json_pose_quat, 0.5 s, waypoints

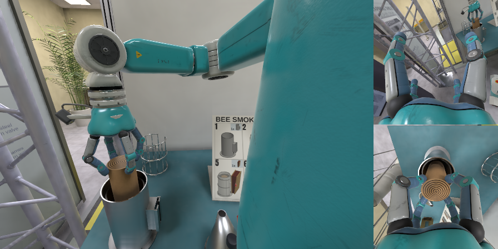R 371 -225 229, -3 2 -100, -19 -98 -1, 51, tips 0 -32 123, 32 0 123, 0 32 123, -32 0 123. L 339 428 422, 56 -82 -14, -78 -57 26, 126, tips 0 73 123, 73 0 123, 0 -73 123, -73 0 123. Base. Head -60 20. Camera 122 -81 408, 47 -81 -34, -87 -50 0
{"right": {"position": [0.371, -0.225, 0.229], "rotation": [0.008, -0.995, 0.095, 0.015], "gripper": 0.051, "thumb": [0.000, -0.032, 0.123], "index": [0.032, 0.000, 0.123], "middle": [0.000, 0.032, 0.123], "ring": [-0.032, 0.000, 0.123]}, "left": {"position": [0.339, 0.428, 0.422], "rotation": [0.381, 0.706, -0.262, 0.536], "gripper": 0.126, "thumb": [0.000, 0.073, 0.123], "index": [0.073, 0.000, 0.123], "middle": [0.000, -0.073, 0.123], "ring": [-0.073, 0.000, 0.123]}, "base": [0.000, 0.000, 0.000], "head": [-1.048, 0.349]}

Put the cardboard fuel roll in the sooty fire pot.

{"right": {"position": [0.370, -0.224, 0.183], "rotation": [0.009, -0.995, 0.095, 0.013], "gripper": 0.036, "thumb": [0.000, -0.021, 0.120], "index": [0.016, -0.001, 0.118], "middle": [0.000, 0.016, 0.119], "ring": [-0.016, -0.001, 0.118]}}
